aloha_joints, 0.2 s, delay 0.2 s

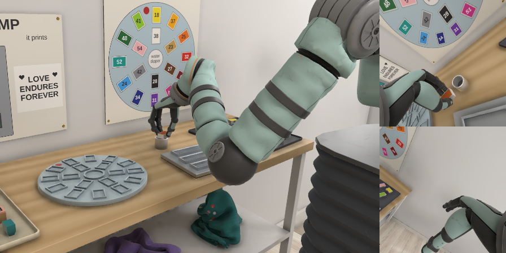R joints 77 82 -53 116 -134 90 -151, 506 -269 1110, 0 0 -100, 100 0 0, 81, tips 13 -10 103, 18 89 104, 3 90 105. L joints 18 29 -7 112 40 -107 77, 493 320 864, 4 2 -100, -90 -43 -4, 14, tips 13 -26 104, 17 -52 105, 3 -53 105. Torso joints 266. Base. Camera -345 805 1199, 79 -53 -31, -55 -84 5
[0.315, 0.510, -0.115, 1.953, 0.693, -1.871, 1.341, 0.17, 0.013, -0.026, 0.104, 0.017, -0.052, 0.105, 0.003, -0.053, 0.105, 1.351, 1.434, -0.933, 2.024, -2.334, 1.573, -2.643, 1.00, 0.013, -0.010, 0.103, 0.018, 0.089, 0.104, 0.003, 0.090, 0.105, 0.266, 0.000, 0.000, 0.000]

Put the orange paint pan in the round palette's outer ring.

[0.292, 0.607, 0.052, 1.808, 0.686, -1.815, 1.369, 0.00, 0.014, -0.043, 0.099, 0.017, -0.042, 0.101, 0.004, -0.049, 0.104, 1.350, 1.433, -0.934, 2.024, -2.335, 1.572, -2.642, 1.00, 0.013, -0.010, 0.103, 0.018, 0.089, 0.104, 0.003, 0.090, 0.105, 0.267, 0.000, 0.000, 0.000]
